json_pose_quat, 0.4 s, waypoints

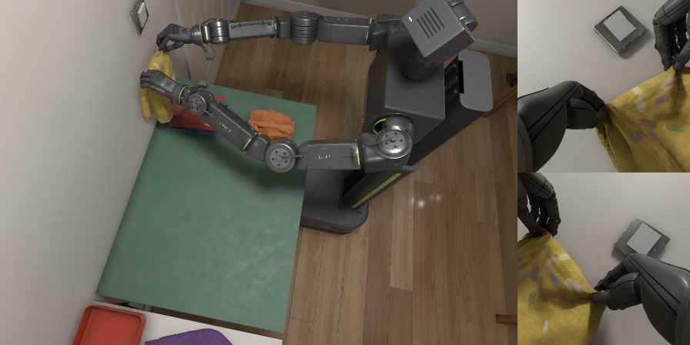R 834 -46 285, 72 27 -64, 60 22 77, 0, tips 13 32 105, 18 45 106, 1 45 106, -11 39 102, -23 40 92. L 827 95 285, 74 -19 -64, -62 15 -77, 1, tips 13 -46 103, 17 -60 106, 3 -58 106, -10 -52 103, -23 -53 92. Base. Camera 415 660 1155, 1 -36 -93, -98 -20 7
{"right": {"position": [0.834, -0.046, 0.285], "rotation": [0.241, 0.518, 0.743, 0.347], "gripper": 0.000, "thumb": [0.013, 0.032, 0.105], "index": [0.018, 0.045, 0.106], "middle": [0.001, 0.045, 0.106], "ring": [-0.011, 0.039, 0.102], "little": [-0.023, 0.040, 0.092]}, "left": {"position": [0.827, 0.095, 0.285], "rotation": [0.260, -0.558, 0.714, -0.333], "gripper": 0.001, "thumb": [0.013, -0.046, 0.103], "index": [0.017, -0.060, 0.106], "middle": [0.003, -0.058, 0.106], "ring": [-0.010, -0.052, 0.103], "little": [-0.023, -0.053, 0.092]}, "base": [0.000, 0.000, 0.000]}

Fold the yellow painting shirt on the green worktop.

{"right": {"position": [0.834, -0.046, 0.261], "rotation": [0.248, 0.514, 0.739, 0.358], "thumb": [0.018, 0.070, 0.083], "index": [0.015, 0.020, 0.094], "middle": [0.004, 0.036, 0.101]}, "left": {"position": [0.827, 0.095, 0.261], "rotation": [0.269, -0.554, 0.709, -0.343], "gripper": 0.000, "thumb": [0.018, -0.074, 0.083], "index": [0.017, -0.039, 0.099], "middle": [0.004, -0.044, 0.101], "ring": [-0.010, -0.051, 0.102], "little": [-0.023, -0.052, 0.092]}}
